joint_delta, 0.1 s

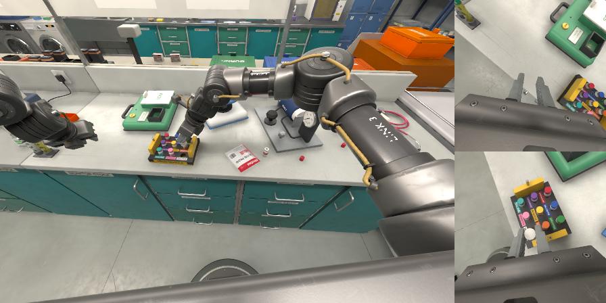R joints 98 1 -105 78 -42 5 -77, 597 130 141, 20 54 -82, 94 -34 0, 21. L joints 113 59 -114 114 -71 -26 -18, 578 446 176, 56 20 -80, 34 -94 0, 26. Torso joints 765. Base. Camera 128 -6 578, 65 -6 -76, -10 -100 0

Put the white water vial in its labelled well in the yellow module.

R472472483451521515461494 B500500500
